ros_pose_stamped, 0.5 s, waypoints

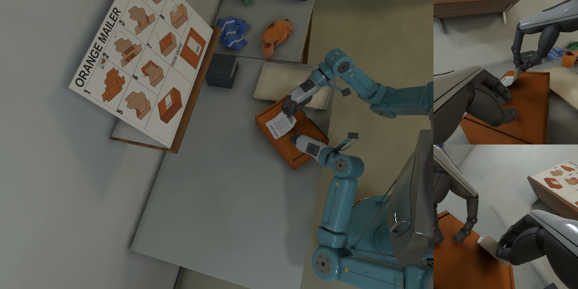R 523 -221 916, 32 30 -90, 66 61 44, 0, tips 15 41 124, 21 51 125, 4 51 125. L 462 -159 871, 19 -58 -79, -97 -1 -23, 18, tips 15 -30 124, 21 -63 125, 4 -64 126. Base. Camera 437 335 1906, 28 -35 -89, -94 -28 -18
right_pose: {position: {x: 0.5231, y: -0.2212, z: 0.9159}, orientation: {x: 0.390, y: 0.893, z: 0.206, w: 0.090}}
right_gripper: {position: 0.0000}
right_thumb: {thumb_x: 0.0154, thumb_y: 0.0405, thumb_z: 0.1238}
right_index: {index_x: 0.0214, index_y: 0.0514, index_z: 0.1246}
right_middle: {middle_x: 0.0041, middle_y: 0.0510, middle_z: 0.1253}
left_pose: {position: {x: 0.4620, y: -0.1589, z: 0.8709}, orientation: {x: 0.647, y: -0.690, z: 0.295, w: 0.138}}
left_gripper: {position: 0.0181}
left_thumb: {thumb_x: 0.0155, thumb_y: -0.0305, thumb_z: 0.1240}
left_index: {index_x: 0.0206, index_y: -0.0629, index_z: 0.1251}
left_middle: {middle_x: 0.0039, middle_y: -0.0642, middle_z: 0.1257}
base: {forward: 0.0000, left: 0.0000, turn_left: 0.000}

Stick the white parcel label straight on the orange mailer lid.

right_pose: {position: {x: 0.5314, y: -0.2146, z: 0.9222}, orientation: {x: 0.397, y: 0.907, z: 0.129, w: 0.055}}
right_thumb: {thumb_x: 0.0163, thumb_y: 0.0522, thumb_z: 0.1196}
right_index: {index_x: 0.0202, index_y: 0.0454, index_z: 0.1218}
right_middle: {middle_x: 0.0048, middle_y: 0.0465, middle_z: 0.1231}
left_pose: {position: {x: 0.4611, y: -0.1584, z: 0.8631}, orientation: {x: 0.649, y: -0.691, z: 0.288, w: 0.138}}
left_gripper: {position: 0.0257}
left_thumb: {thumb_x: 0.0080, thumb_y: -0.0225, thumb_z: 0.1249}
left_index: {index_x: 0.0206, index_y: -0.0632, index_z: 0.1252}
left_middle: {middle_x: 0.0039, middle_y: -0.0622, middle_z: 0.1257}
base: {forward: -0.0001, left: 0.0000, turn_left: 0.000}
